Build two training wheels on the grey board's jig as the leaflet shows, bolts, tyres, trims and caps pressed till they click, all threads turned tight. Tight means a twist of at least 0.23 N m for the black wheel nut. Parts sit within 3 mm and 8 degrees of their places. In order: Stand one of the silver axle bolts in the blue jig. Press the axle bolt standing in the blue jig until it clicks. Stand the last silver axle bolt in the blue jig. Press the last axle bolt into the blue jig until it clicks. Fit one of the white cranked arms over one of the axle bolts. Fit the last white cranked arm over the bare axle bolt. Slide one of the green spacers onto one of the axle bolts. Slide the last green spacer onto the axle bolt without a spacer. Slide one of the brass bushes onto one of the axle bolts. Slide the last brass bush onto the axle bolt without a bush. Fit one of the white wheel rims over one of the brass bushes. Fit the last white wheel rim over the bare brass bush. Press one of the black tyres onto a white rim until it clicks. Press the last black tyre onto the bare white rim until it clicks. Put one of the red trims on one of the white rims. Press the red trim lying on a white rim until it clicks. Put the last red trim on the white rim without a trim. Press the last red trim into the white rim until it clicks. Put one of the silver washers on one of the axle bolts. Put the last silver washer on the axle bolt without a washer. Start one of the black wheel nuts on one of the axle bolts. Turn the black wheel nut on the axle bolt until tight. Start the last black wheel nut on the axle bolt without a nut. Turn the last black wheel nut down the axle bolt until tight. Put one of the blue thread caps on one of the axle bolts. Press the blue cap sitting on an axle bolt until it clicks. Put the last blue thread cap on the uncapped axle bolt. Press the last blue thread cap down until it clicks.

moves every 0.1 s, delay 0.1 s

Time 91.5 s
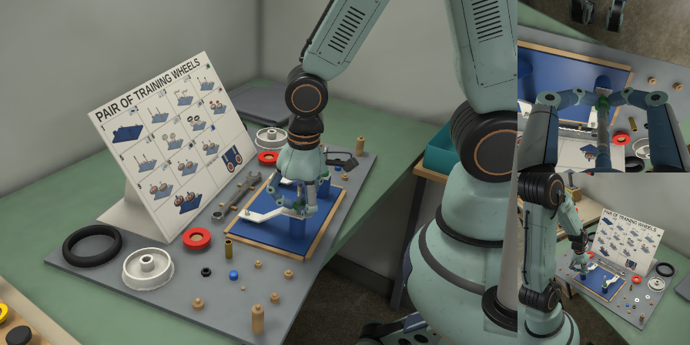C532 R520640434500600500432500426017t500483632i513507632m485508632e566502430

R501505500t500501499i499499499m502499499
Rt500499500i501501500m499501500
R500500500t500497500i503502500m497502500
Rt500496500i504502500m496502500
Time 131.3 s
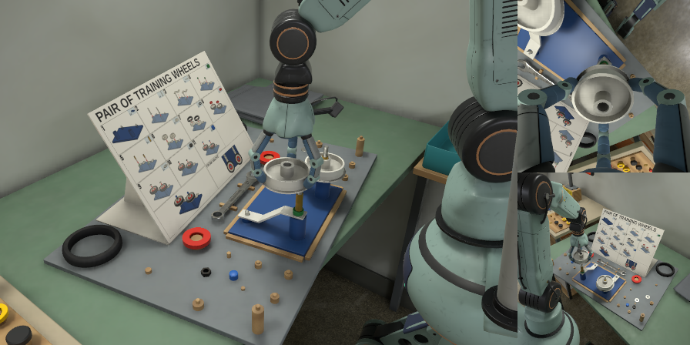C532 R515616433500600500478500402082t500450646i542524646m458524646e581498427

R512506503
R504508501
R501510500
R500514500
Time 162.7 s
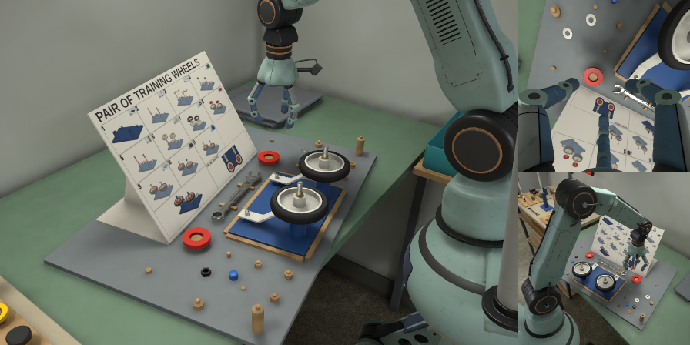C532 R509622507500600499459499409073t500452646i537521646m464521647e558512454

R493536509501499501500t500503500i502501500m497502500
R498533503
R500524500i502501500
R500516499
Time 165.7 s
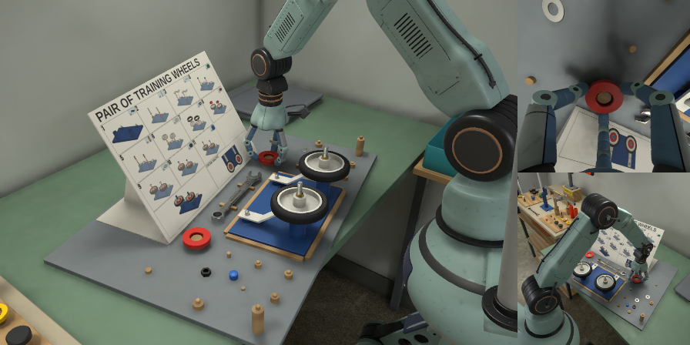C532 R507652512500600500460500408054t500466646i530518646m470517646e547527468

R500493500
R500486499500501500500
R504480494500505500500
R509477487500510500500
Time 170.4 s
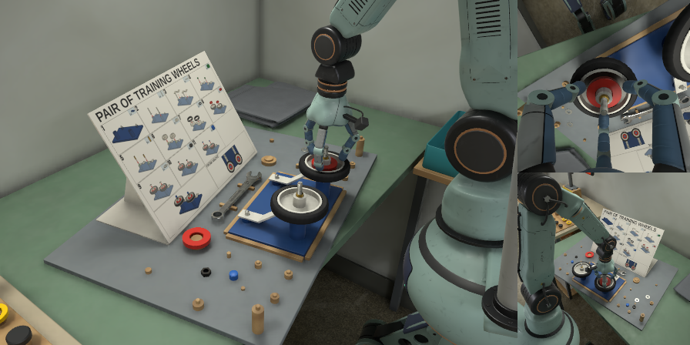C532 R537629471500600500401500489064t500461647i535520647m465520647e577500433

R500497500m501499500
hold
hold
Rt500506500i495497500m505497500
Rt500512500i490494500m511494500
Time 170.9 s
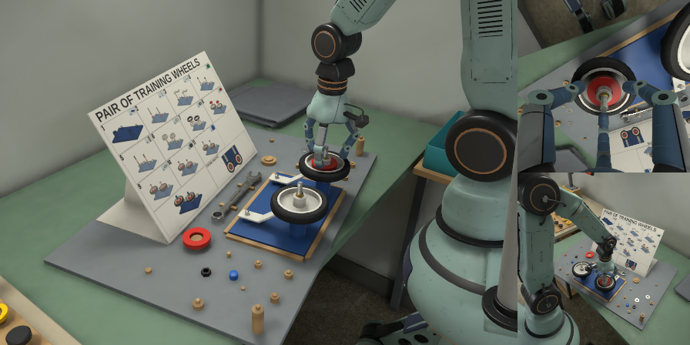C532 R537628471500600500401500489063t500461647i534520647m466519647e578499432

Rt500512500i490494500
Rt500502500i498499500m502499500
Rt500505499i493496498m506496498
Rt500501500i498499500m502499500
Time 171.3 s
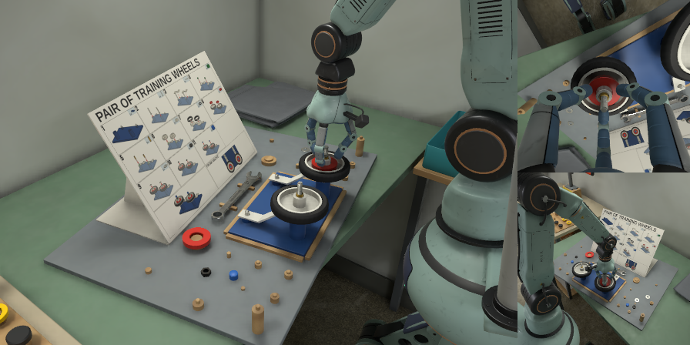C532 R537628471500600500401500489042t500472647i525515647m475514647e578499432

Rt500505498i494496498m506497498
Rt500502501i499499501m502499501
Rt500502500i498499500m502499500
Rt500500501i500500501m500500501
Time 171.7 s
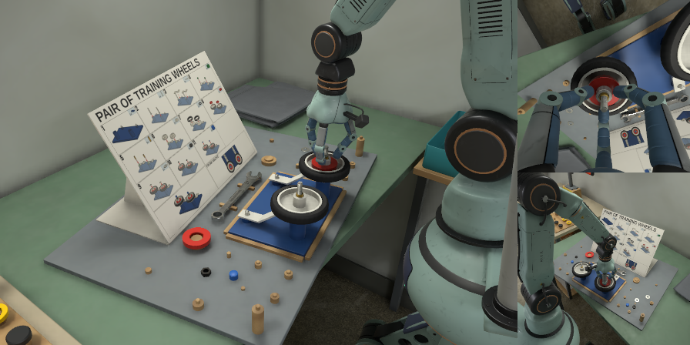C532 R537628471500600500401500489033t500475646i521512646m479512646e578499432

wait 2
R500506500
R500511500
R500515500
R500518500
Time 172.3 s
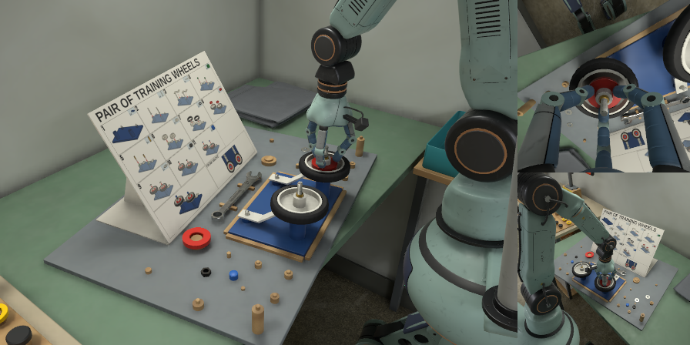C532 R537630471500600500401500489033t500475647i521512646m479512646e577500433

R500519500t500501500m501500500
R500521500t500507498i492496498m509495497
Rt500516494i481489491m520489491
R499521500t500527487i468482481m531482480
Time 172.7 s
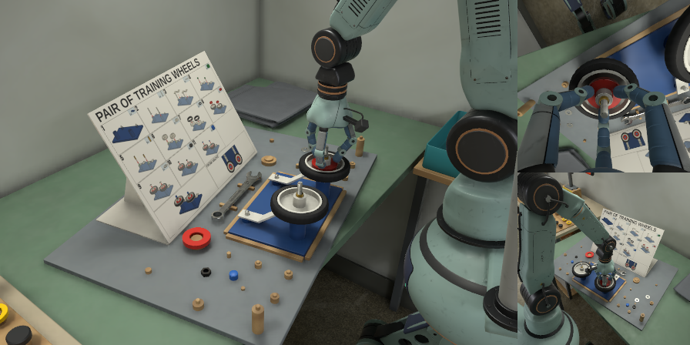C532 R537630471500600501401500489033t500475645i521512645m479512645e576500434

Rt500533481i465479472m535479471
Rt500523487i468482477m531482477
Rt500517492i474485484m525486484
Rt500513495i480489490m519489490
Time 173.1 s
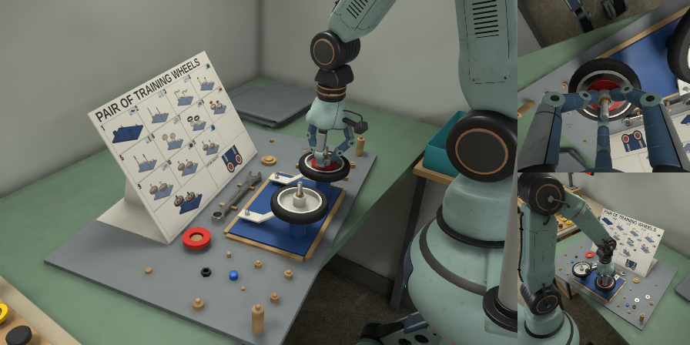C532 R537631471500600501401500489018t500484641i516509641m486507641e575500434

R500514499t500505498i492496497m507496497
R500510499t500499500i500500501m500500501
R500506499t500497500i502501500m498501500
R500502499i502501501
R500498499i501501501m499501501
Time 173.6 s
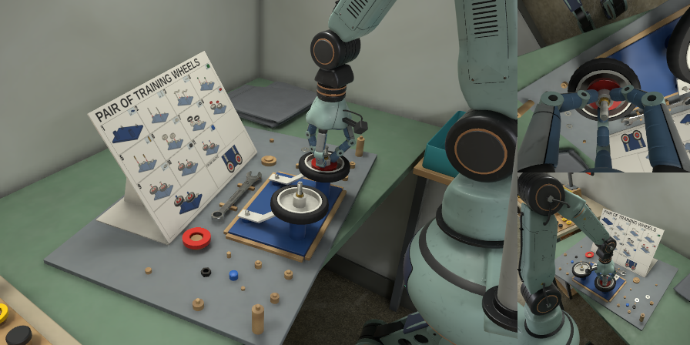C532 R537631471500600500401500489021t500482640i517509641m484508641e575500434

R500494499
R500491500
R500490500
R500493500t500498502i501501501m497502501
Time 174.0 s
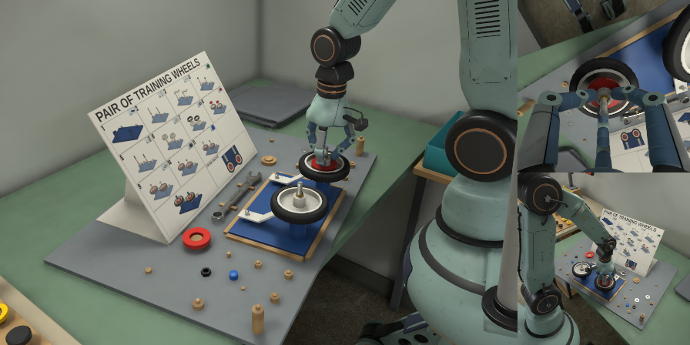C532 R537629471500600500401500489024t500481641i518510642m483509642e577500432

Rt500494504i505503503m494504503
Rt500492504i506504503m493505503
Rt500493503i506504503m494504503
Rt500495502m496503502
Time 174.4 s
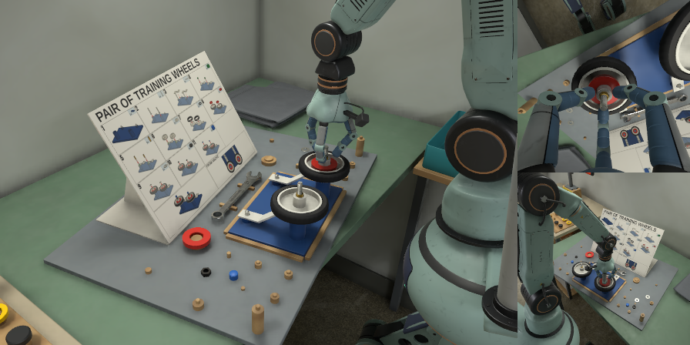C532 R537627471500600500401500489034t500475644i522512644m478512645e578499431

hold
Rt500498501i501501501
Rm499501500
R500499500t500493500i506503500m494504500
R500492500t500487500i511506500m489507500
R498484499m490506500
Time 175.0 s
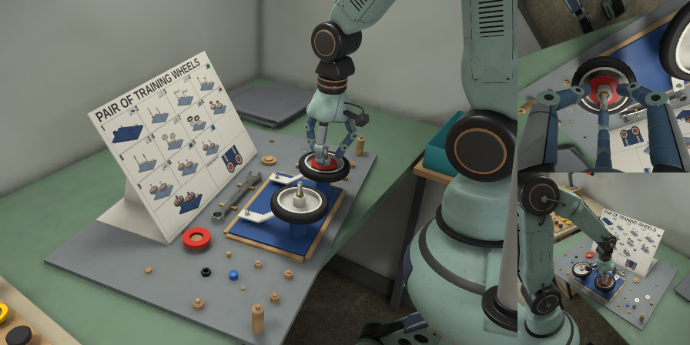C532 R537627471500600500401500489047t500469647i527516647m473516646e579499431

R492475495i507504500
R483471490
R471482483500501500500
R461498478499502500500
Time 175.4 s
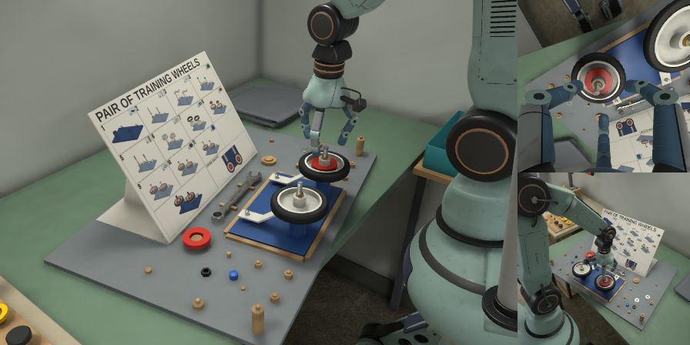C532 R533617469500600501401500489069t500458646i537521647m463521646e584498427

R455510476
R455516476499501500500
R454519475500501500500
R455519474500501501500
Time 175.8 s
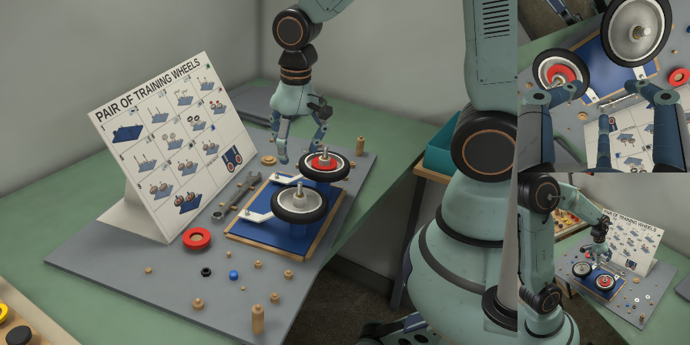C532 R515619459501600500400501491070t500457646i537521647m463521646e575500431

R455519474499501501500
R454519475499501501500
R455518476500501501500
R456518475500502501500
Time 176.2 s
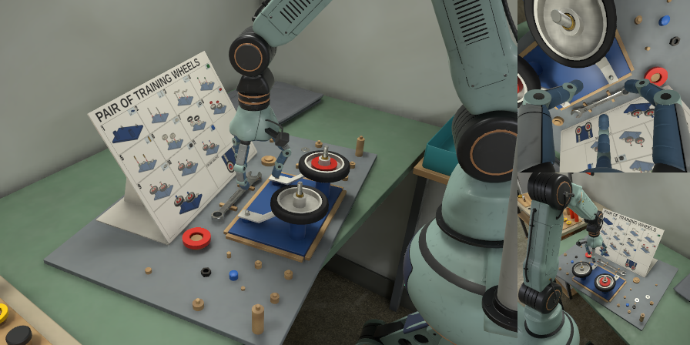C532 R495627447501600500400501493070t500457646i537521647m463521646e558506434

R455519475
R456519476499501501500
R461517479
R470515483
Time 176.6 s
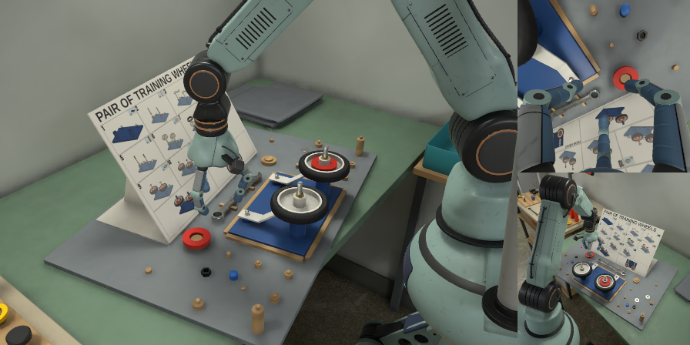C532 R476635437501600501400501495070t500457646i537521647m463521646e542515432

R482514490500501501500
R492513496
hold
hold
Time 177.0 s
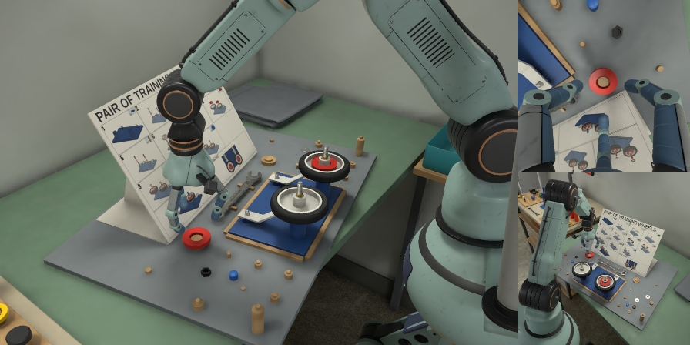C532 R467640431501600501400501496070t500457646i537521647m463521646e534522430

hold
R500501500
R500501500
hold
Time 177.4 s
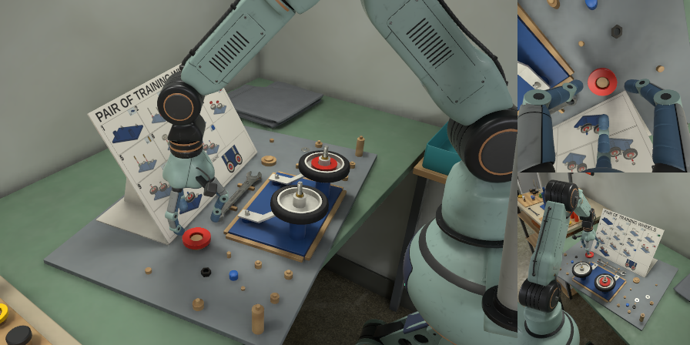C532 R467641431500600500400500496070t500457646i537521647m463521646e533522430

hold
R501507500500501500500
R502514499500503500500
R503519499500504500500
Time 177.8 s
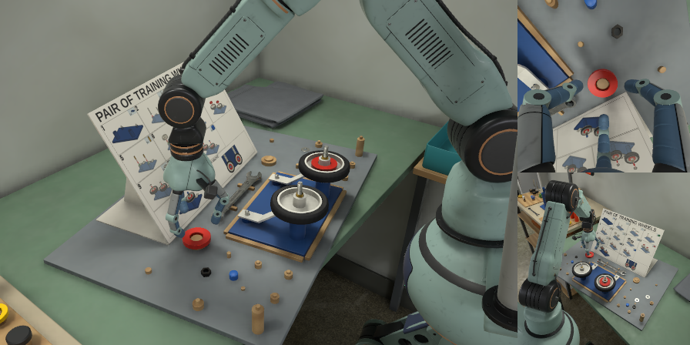C532 R468643431500600500400500497070t500457646i537521647m463521646e533523430

R503521499500504500500
R502519499500503500500
R501514500
R500508500
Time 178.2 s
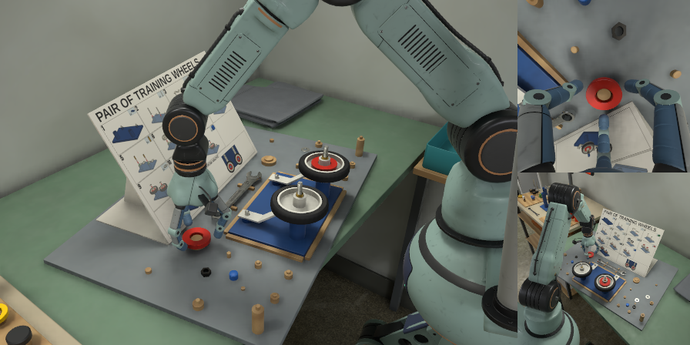C532 R469651431500600500400500502070t500457646i537521647m463521646e529526430

R500502500
hold
Rt500505500i496498500m504497500
hold
Rt500505500i496498500m504497500
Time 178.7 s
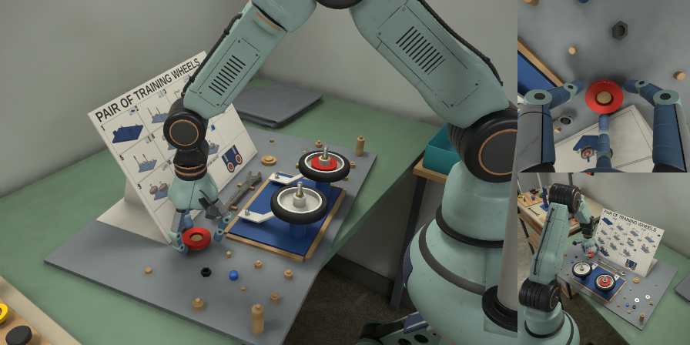C532 R469652431500600500400500502066t500460647i536520647m465520647e529527431

Rt500505500i496498500m504498500
Rt500505500i496498500m504498500
Rt500505500i496497500m504498500
Rt500502500i499499500m504498500
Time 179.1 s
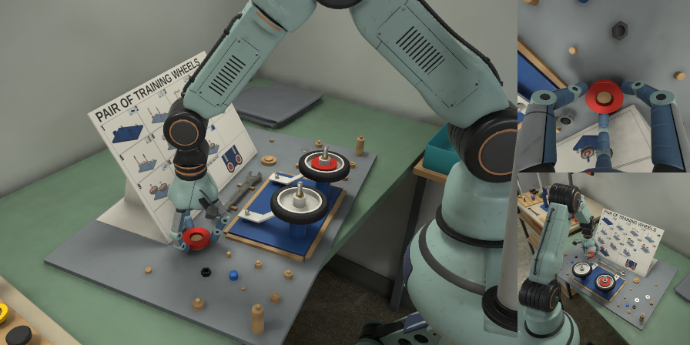C532 R469652431500600500400500502055t500466647i531518647m469518647e529527431

Rt500502499i496498499m503498499
Rt500506498i492495498m507496498
Rt500509497i488493496m511493496
hold
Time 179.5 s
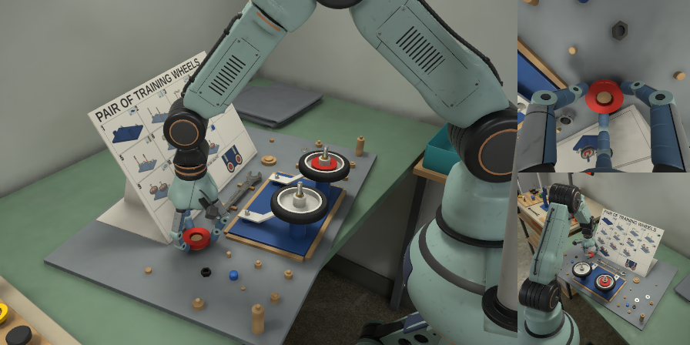C532 R469652431500600500400500502053t500467646i531518647m470517646e529527431

hold
R500493500
R501486500
R507480500500495500500
R515477501500488500500
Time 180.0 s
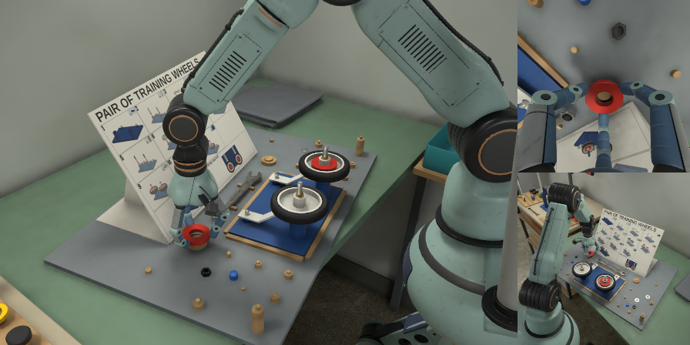C532 R469649431500600500400500502052t500467646i530517646m470517646e530525430

R526473502500481500500
R534471503500475500500
R539469503500471500500
R540469502500471499500
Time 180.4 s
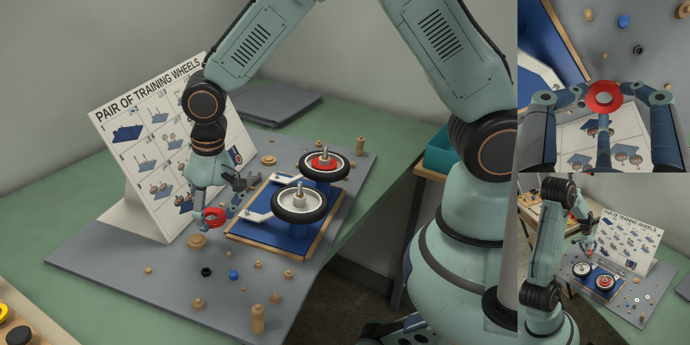C532 R479638432499600500403499475052t500467646i530517646m470517646e542515430

R539469502500471499500
R539469503500470499500
R540469503500470499500
R539470503500471499500
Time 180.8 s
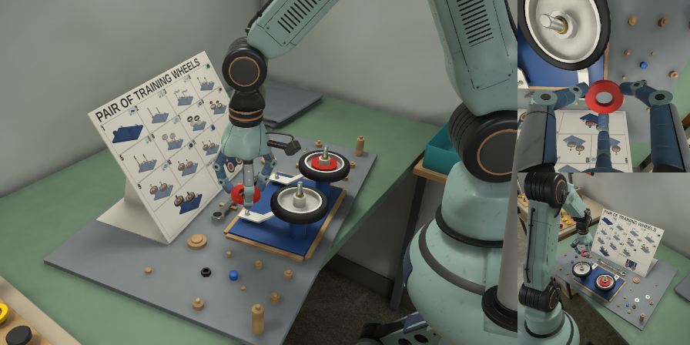C532 R496625433499600500423499436052t500467646i530517646m470517646e561504430

R533474502500475499500
R527481502500480499500
R517493501500487499500
R507503501500494499500
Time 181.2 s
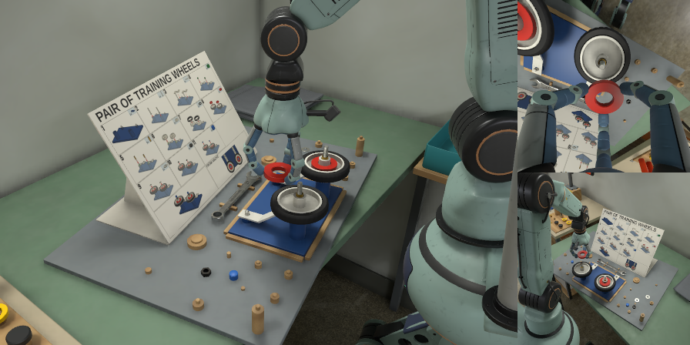C532 R511614434499600500452499412052t500467646i530517646m470517646e580498428

R502504500
R500502500
hold
hold
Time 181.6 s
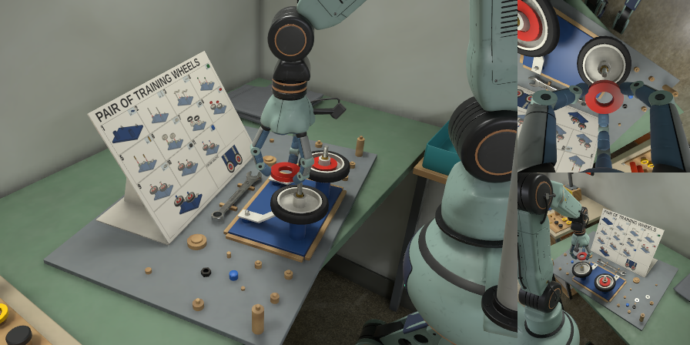C532 R513615434500600500457500410052t500467646i530517646m470517646e581498428

hold
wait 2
R508503500
R516506501
R518508501
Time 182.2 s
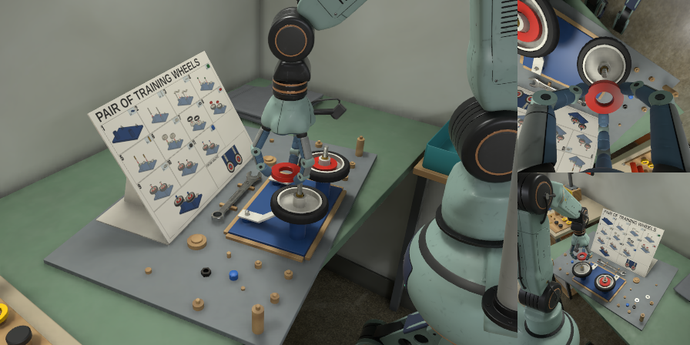C532 R514615434500600500456500410052t500467646i530517646m470517646e581498427

R515509501
R509509501
R503510500
R500516500
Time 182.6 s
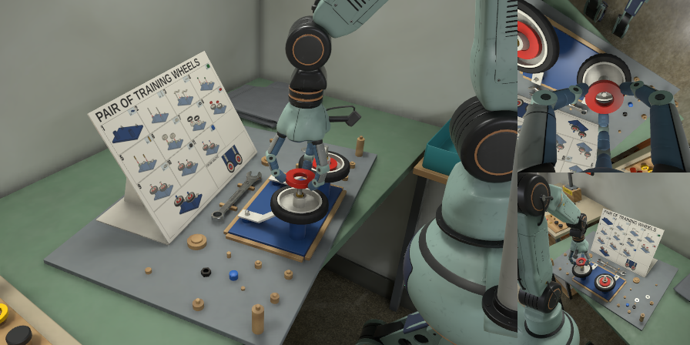C532 R520619435500600500456500410052t500467646i530517646m470517646e584498427

R500520500
R500518500
R500513500
R500510500
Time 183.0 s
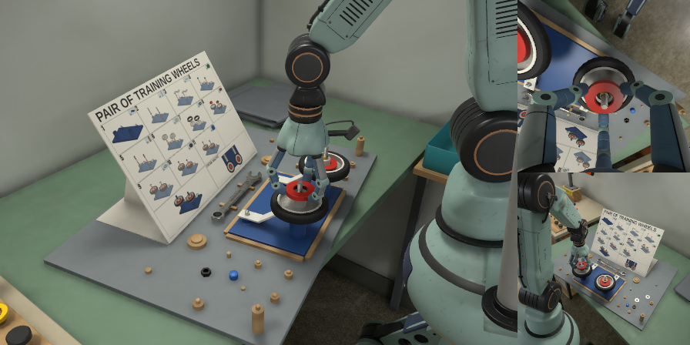C532 R520627435500600500456500410052t500467646i530517646m470517646e578499428

R500509500t500506499i492496498m508495498
R500506500t500502499i497499499m503498499
Rt500499500i501501500m499501500
Rt500497500i503502500m497502500
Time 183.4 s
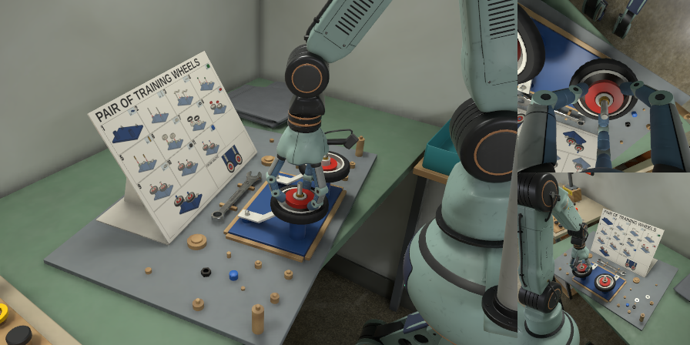C532 R520630435500600500456500410053t500466646i530517646m470517646e574500429

Rt500496500i503502500m497502500
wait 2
Rt500496501i503502501m497502501
hold
R500499500i504502501m496502501
R500496500t500495501
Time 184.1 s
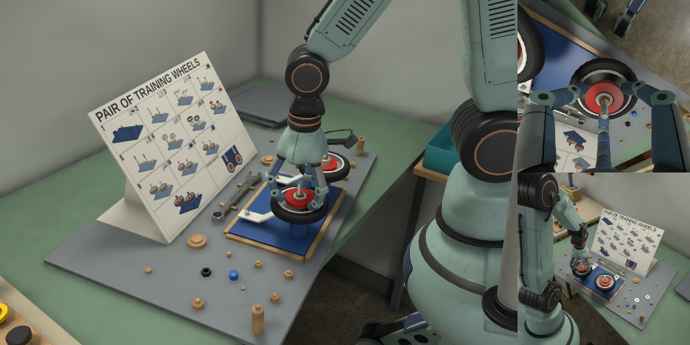C532 R520630435500600500456500410056t500465646i532518646m469518646e574500429

R500495500i504502501
R500495500501499500500t500496500i501500500
Rt500499500i499499500m501500500
R500499500500500500500t500501500m501500500
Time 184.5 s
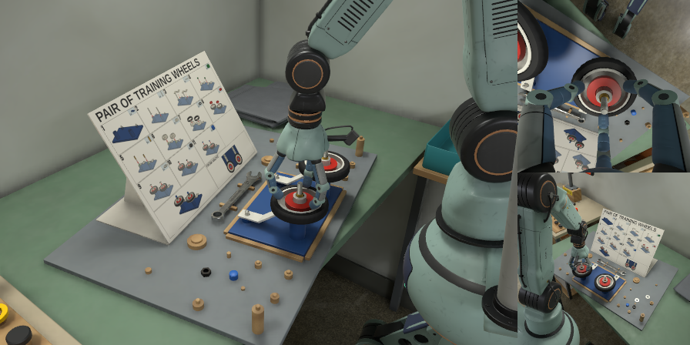C532 R520628435500600500457500410065t500460646i535520647m465520647e576499428

hold
Rt500511500i490494500m510494500
Rt500512500i489494500m511494500
Rt500512500i489494500m511494500
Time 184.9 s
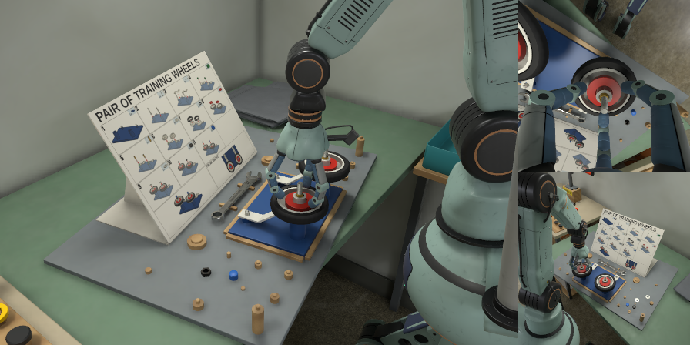C532 R520628435500600500457500410052t500466647i530517647m471517647e576499428

Rt500503500i495498499m504498499
Rt500506498i491495497m508495497
Rt500502499i497499499m502498499
Rt500505499i495497499m505497499
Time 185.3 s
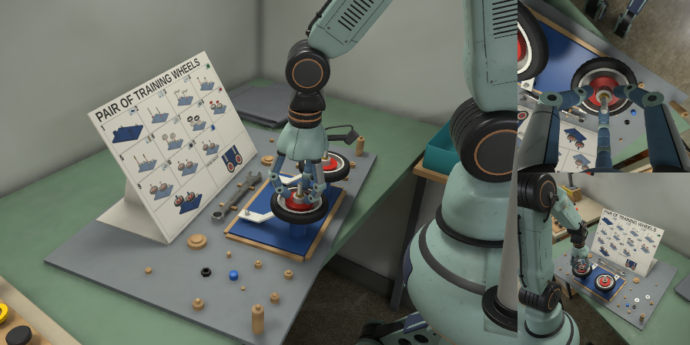C532 R520628435500600500457500410031t500475646i520511645m480512645e576499428

Rt500497501i502501501m497502501
Rt500501500i498499500m502499500
Rt500499501i503502501m498501501
Ri502501501
R500503500m498501501
R500508500
R500512500
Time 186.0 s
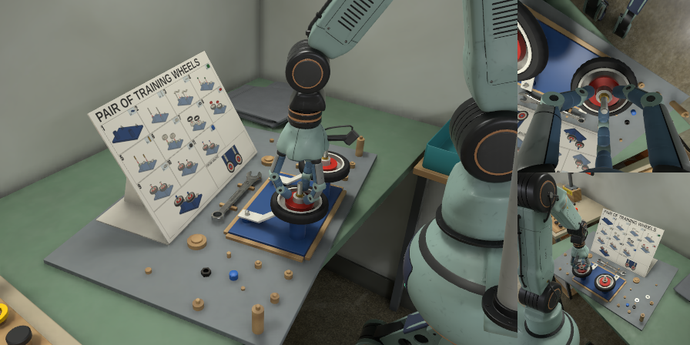C532 R520628435500600500457500410032t500476646i520512646m480512646e576499428

R500515500
R501518500
R500520500i499500500m501500500
R500521500t500508498i490494497m510494497
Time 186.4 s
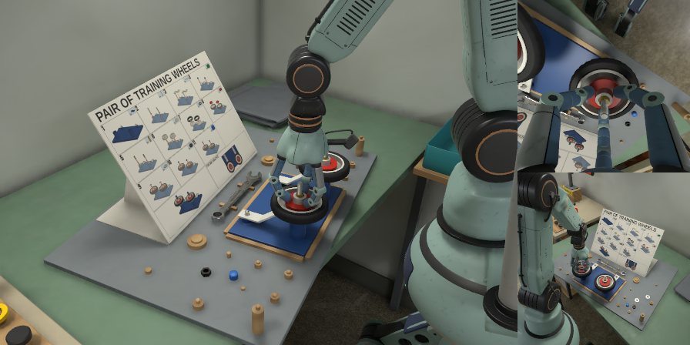C532 R520630435499600500457500410033t500476646i521512645m479512645e574500429

Rt500517493i478487490m522487489
Rt500528485i467480477m534480477
Rt500531482i466479472m534479472
Rt500522489i470483479m530483479
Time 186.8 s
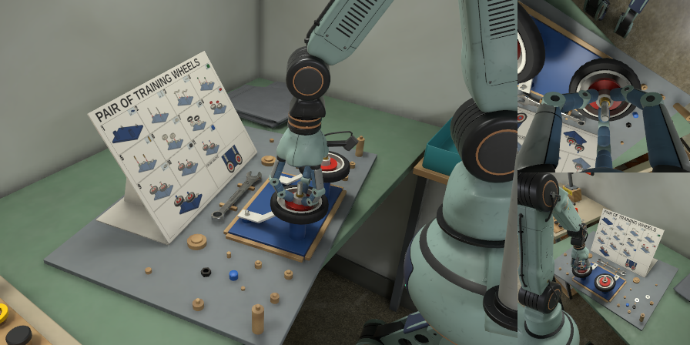C532 R520631435500600501457501410019t500484641i516509642m485508642e573500429

R501517499t500516493i476486486m524487486
R501515499t500508497i487492494m513493494
R501512499t500499500i499500500m501500500
R501508499t500498500i501501500m499501500
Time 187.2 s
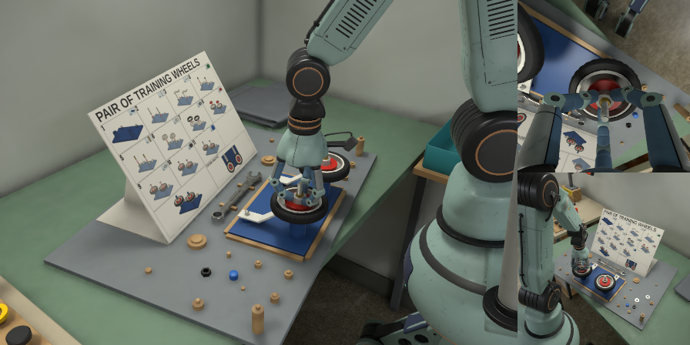C532 R520631435500600501457501410018t500484641i516509641m485508641e573500429

R501504499t500497501i502501501m498501501
R501500499t500498501
R501496499m499501501
R501492500t500499500
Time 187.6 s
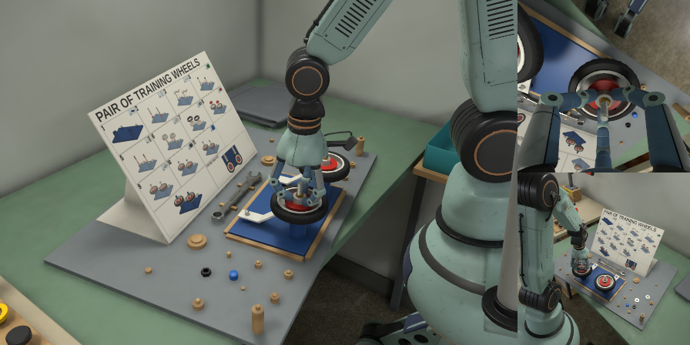C532 R520631435500600500457500410024t500481641i518510642m483509642e574500429

R500489500
R500492500
Rt500496502i503502502m497503502
R499499500t500493504i505503503m494504503
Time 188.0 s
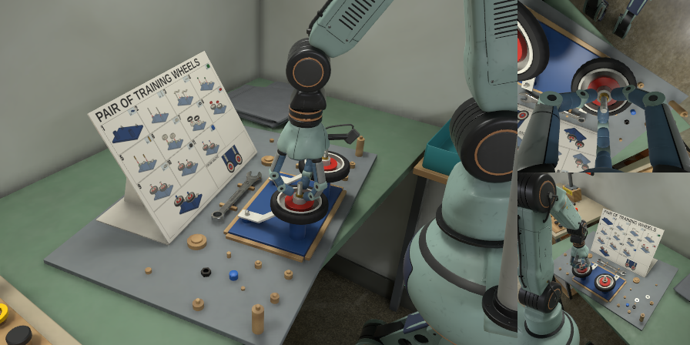C532 R520627435500600500457500410024t500481641i518510642m482509642e577499428

Rt500492504i506504503m493505503
R500500500t500493503i505503503m495503503
Ri504502502m497502502
Rm498501501
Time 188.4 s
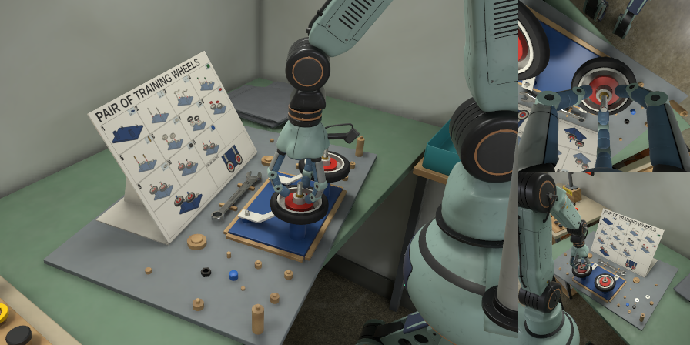C532 R520627435500600500457500410041t500472646i524514646m475514646e577499428

Rm499501500
hold
Rt500496501i503502501m497502501
Rt500484505i513508504m487508504
Rt500470505i529517504m471517504
Rt500457500i538522500m462522500
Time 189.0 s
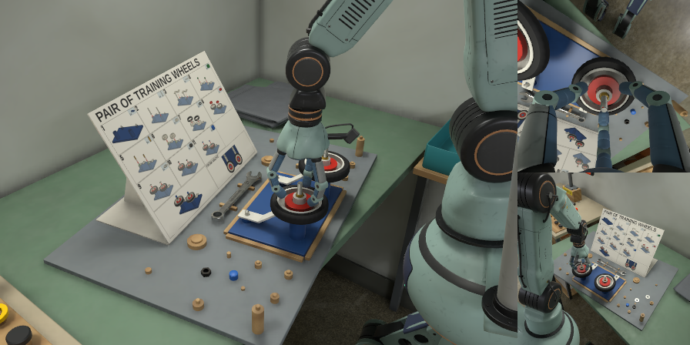C532 R520627435500600500457500410063t500460650i534520649m466520649e577499428

Rt500467497i532518496m468518496
Rt500478495
hold
hold
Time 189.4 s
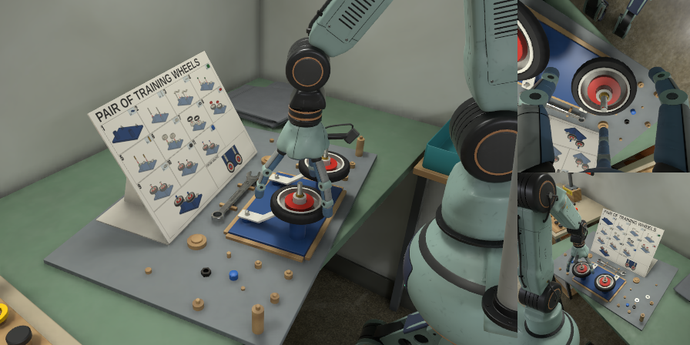C532 R520627435500600500457500410142t500420647i569540647m431540647e577499428

Rt500499500
hold
R500496500
R500488501
